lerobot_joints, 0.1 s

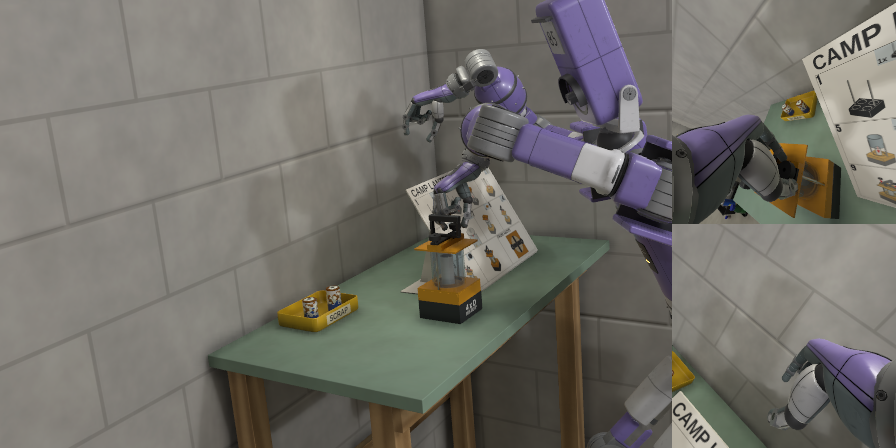R joints 113 79 -35 119 -115 98 -136, 465 -395 381, 32 -11 -94, 89 -30 34, 28, tips 16 17 124, 15 77 126, 6 44 74, -10 40 66. L joints 144 -12 -94 93 81 -101 105, 417 -154 200, -2 17 -98, -99 -13 0, 16, tips 15 -25 124, 15 -69 125, 7 -43 73, -10 -40 65. Torso joints 389. Base. Camera 588 1597 643, 5 -97 -23, -99 -3 -11
{"right_j1.pos": 113.4, "right_j2.pos": 78.8, "right_j3.pos": -35.3, "right_j4.pos": 118.7, "right_j5.pos": -114.7, "right_j6.pos": 98.0, "right_j7.pos": -135.7, "right_grip.pos": 29, "right_thumb_x.pos": 15.5, "right_thumb_y.pos": 17.1, "right_thumb_z.pos": 124.4, "right_index_x.pos": 15.3, "right_index_y.pos": 76.8, "right_index_z.pos": 125.8, "right_middle_x.pos": 6.4, "right_middle_y.pos": 43.7, "right_middle_z.pos": 74.3, "right_ring_x.pos": -9.8, "right_ring_y.pos": 40.0, "right_ring_z.pos": 66.0, "left_j1.pos": 143.6, "left_j2.pos": -11.9, "left_j3.pos": -93.9, "left_j4.pos": 92.7, "left_j5.pos": 81.2, "left_j6.pos": -101.2, "left_j7.pos": 105.3, "left_grip.pos": 17, "left_thumb_x.pos": 14.7, "left_thumb_y.pos": -24.9, "left_thumb_z.pos": 124.4, "left_index_x.pos": 15.1, "left_index_y.pos": -69.3, "left_index_z.pos": 125.1, "left_middle_x.pos": 6.5, "left_middle_y.pos": -43.4, "left_middle_z.pos": 73.0, "left_ring_x.pos": -9.8, "left_ring_y.pos": -39.6, "left_ring_z.pos": 64.9, "t1.pos": 388.7, "forward.pos": 0.0, "left.pos": 0.0, "turn_left.pos": 0.0}

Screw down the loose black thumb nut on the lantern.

{"right_j1.pos": 113.4, "right_j2.pos": 78.7, "right_j3.pos": -35.3, "right_j4.pos": 118.6, "right_j5.pos": -114.7, "right_j6.pos": 98.0, "right_j7.pos": -135.7, "right_grip.pos": 29, "right_thumb_x.pos": 15.6, "right_thumb_y.pos": 16.9, "right_thumb_z.pos": 124.4, "right_index_x.pos": 15.3, "right_index_y.pos": 76.9, "right_index_z.pos": 125.8, "right_middle_x.pos": 6.5, "right_middle_y.pos": 43.7, "right_middle_z.pos": 74.4, "right_ring_x.pos": -9.8, "right_ring_y.pos": 40.1, "right_ring_z.pos": 65.5, "left_j1.pos": 143.4, "left_j2.pos": -11.1, "left_j3.pos": -93.9, "left_j4.pos": 94.0, "left_j5.pos": 80.2, "left_j6.pos": -100.3, "left_j7.pos": 104.1, "left_grip.pos": 0, "left_thumb_x.pos": 14.6, "left_thumb_y.pos": -34.0, "left_thumb_z.pos": 124.3, "left_index_x.pos": 15.0, "left_index_y.pos": -61.2, "left_index_z.pos": 125.1, "left_middle_x.pos": 6.4, "left_middle_y.pos": -43.8, "left_middle_z.pos": 74.8, "left_ring_x.pos": -9.8, "left_ring_y.pos": -39.9, "left_ring_z.pos": 66.2, "t1.pos": 388.7, "forward.pos": 0.0, "left.pos": 0.0, "turn_left.pos": 0.0}
